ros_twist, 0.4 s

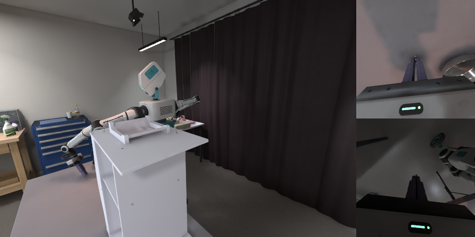R 248 -422 137, 16 25 -95, -58 80 12, 2. L 307 618 16, -27 -25 -93, 69 -73 0, 7. Base. Camera -994 981 703, 61 -76 -22, -78 -62 -3

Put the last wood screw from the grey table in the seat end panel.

right_twist: {linear: {x: 0.000, y: 0.000, z: 0.000}, angular: {x: 0.00, y: 0.00, z: 0.00}}
right_gripper: {position: 0.000}
left_twist: {linear: {x: 0.000, y: 0.000, z: 0.000}, angular: {x: 0.00, y: 0.00, z: 0.00}}
left_gripper: {position: 0.000}
cmd_vel: {linear: {x: 0.000, y: 0.000}, angular: {z: 0.000}}
